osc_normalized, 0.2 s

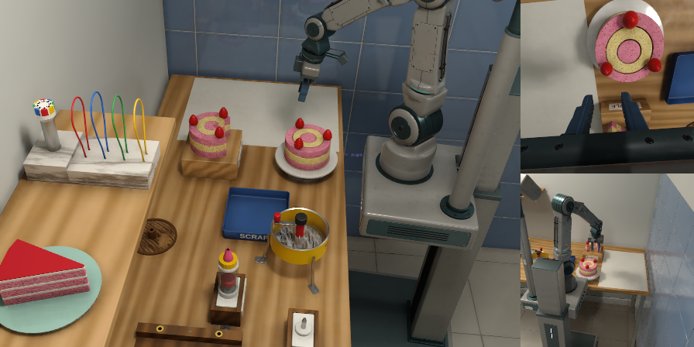R 380 -134 1088, 15 2 -99, -9 100 0, 37. Base. Camera 295 1381 2095, 10 -74 -66, -99 -16 3

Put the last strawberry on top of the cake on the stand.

done
